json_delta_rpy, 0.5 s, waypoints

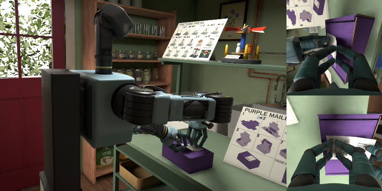R 516 -41 95, -1 -1 -100, -100 2 1, 8, tips 19 -12 131, 19 12 131, -19 11 131, -19 -12 132. L 433 -34 106, 84 -1 -53, -53 1 -84, 0, tips 19 11 129, 19 -3 129, -19 -4 129, -19 9 130. Base. Camera -274 -795 518, 53 83 -18, 85 -53 4

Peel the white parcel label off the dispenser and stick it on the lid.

{"right": {"position": {"x": -0.3, "y": 1.6, "z": -8.3}, "rotation": {"roll": 0.2, "pitch": -0.4, "yaw": 0.0}, "thumb": {"thumb_x": 0.1, "thumb_y": -0.3, "thumb_z": 0.3}, "index": {"index_x": 0.0, "index_y": 0.1, "index_z": 0.4}, "middle": {"middle_x": 0.0, "middle_y": 0.4, "middle_z": 0.3}, "ring": {"ring_x": 0.0, "ring_y": 0.2, "ring_z": -0.6}}, "left": {"position": {"x": -0.8, "y": -1.4, "z": 0.1}, "rotation": {"roll": 0.1, "pitch": 0.0, "yaw": 0.0}, "thumb": {"thumb_x": 0.0, "thumb_y": -1.2, "thumb_z": -0.4}, "index": {"index_x": 0.0, "index_y": 3.0, "index_z": -2.0}, "middle": {"middle_x": 0.0, "middle_y": 4.2, "middle_z": -2.1}, "ring": {"ring_x": 0.0, "ring_y": -3.4, "ring_z": -1.5}}, "base": {"forward": 0.1, "left": -0.1, "turn_left": 0.0}}
